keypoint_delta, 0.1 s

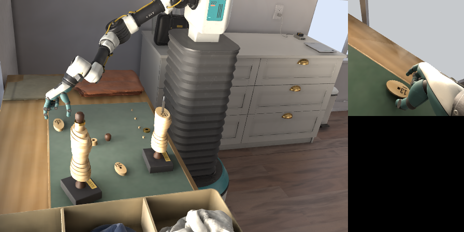R -404 761 1321, 9 98 -19, -92 1 -39, 49, tips 15 3 124, 16 91 125, 7 44 74, -10 40 66, -21 39 59. Base. Camera 822, 5 47 88, 99 -11 0

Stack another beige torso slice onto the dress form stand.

R501499500496501498505500501t500500500i500500500m500500500r500500500l499500500 B500500500
